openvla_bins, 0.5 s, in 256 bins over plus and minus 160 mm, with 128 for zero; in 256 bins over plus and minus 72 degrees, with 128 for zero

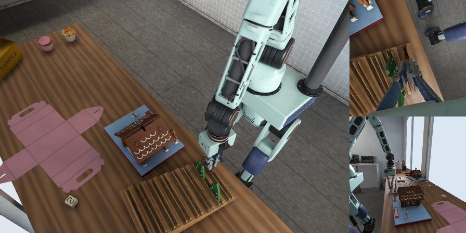R 127 163 906, 0 62 78, 87 -38 31, 6. Base. Camera 1690, 0 -62 -78

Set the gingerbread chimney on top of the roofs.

126 110 106 128 128 128 7 128 128 128
